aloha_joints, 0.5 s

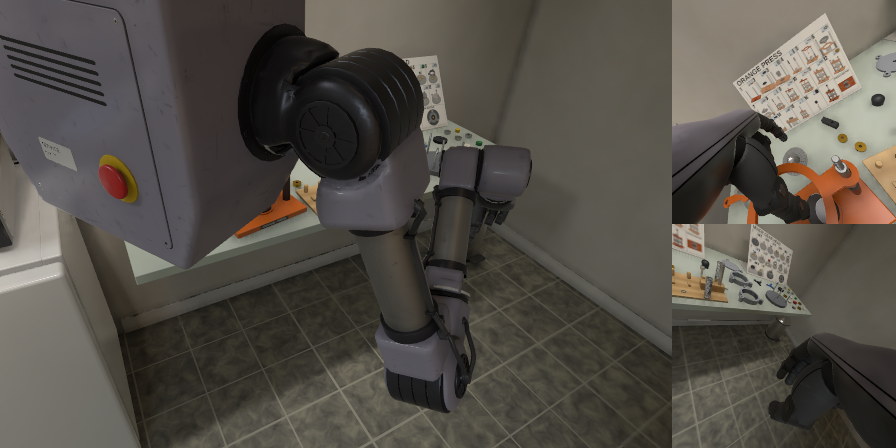R joints 0 20 130 20 -90 10, 445 -313 993, 0 3 -100, 100 8 1, 31, tips 15 24 124, 22 69 125, 5 70 126, -11 40 66, -27 38 59. L joints 30 -10 93 -40 -104 53, 550 288 1027, 0 -7 -100, -42 -90 7, 57, tips 15 2 124, 25 -96 126, 5 -44 74, -11 -40 66, -27 -38 59. Torso joints 598. Base. Camera -289 -374 1479, 73 36 -58, 48 -87 6
[0.519, -0.175, 1.621, -0.699, -1.807, 0.925, 0.59, 0.015, 0.002, 0.124, 0.025, -0.096, 0.126, 0.005, -0.044, 0.074, -0.011, -0.040, 0.066, -0.027, -0.038, 0.059, 0.005, 0.351, 2.265, 0.351, -1.573, 0.174, 0.32, 0.015, 0.024, 0.124, 0.022, 0.069, 0.125, 0.005, 0.070, 0.126, -0.011, 0.040, 0.066, -0.027, 0.038, 0.059, 0.598, 0.000, 0.000, 0.000]

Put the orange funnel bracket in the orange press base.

[0.548, -0.176, 1.588, -0.471, -1.749, 0.919, 0.35, 0.015, -0.014, 0.124, 0.024, -0.080, 0.126, 0.005, -0.043, 0.074, -0.011, -0.040, 0.066, -0.027, -0.038, 0.059, 0.004, 0.352, 2.266, 0.352, -1.573, 0.174, 0.32, 0.014, 0.023, 0.124, 0.023, 0.069, 0.125, 0.005, 0.070, 0.126, -0.011, 0.040, 0.066, -0.027, 0.038, 0.059, 0.598, 0.000, 0.000, 0.000]
